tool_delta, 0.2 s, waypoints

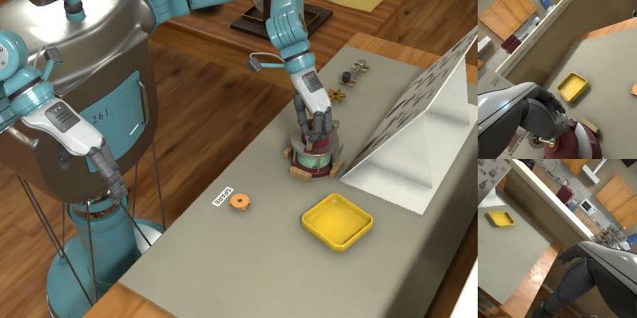R -247 629 640, 0 100 0, 83 0 -55, 96, tips 15 -12 123, 21 106 124, 4 106 125. L 126 811 947, -1 100 0, -59 -1 81, 13, tips 15 -33 124, 24 -61 125, 6 -61 126. Base. Camera 944, -2 68 73, 100 3 0

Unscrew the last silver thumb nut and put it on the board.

R500500500t500500500 L501499499501500445487t503480493i498509497m500512495 B500500500
